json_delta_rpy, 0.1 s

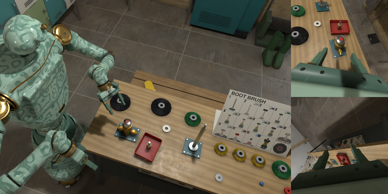R 450 -246 954, 58 1 -81, -78 28 -56, 70. L 452 75 963, 58 -28 -76, -44 -90 0, 74. Base. Camera 741 -520 1994, -13 56 -82, 95 31 6

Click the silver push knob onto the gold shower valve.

{"left": {"position": {"x": -1.5, "y": 0.6, "z": 1.2}}}
